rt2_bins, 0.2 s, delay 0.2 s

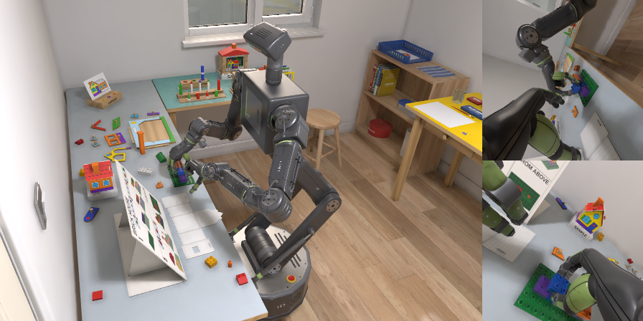R 379 -142 55, 0 0 -100, 100 0 0, 26, tips 15 24 124, 23 65 126, 6 65 125, -10 43 56, -22 42 51. L 374 27 114, 50 -29 -82, 10 96 -27, 87, tips 15 4 124, 23 -97 126, 7 -98 125, -10 -40 66, -22 -39 60. Base. Camera 674 1317 1109, -31 -77 -56, -93 35 3

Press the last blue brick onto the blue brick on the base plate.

0 127 125 128 128 128 128 224 128 128 128 128 128 128 128 128 128 128 128 128 128 128 128 128 128 128 128 128 128 25 128 128 128 128 128 128 128 128 128 128 128 128 128 128 128 128 128 128
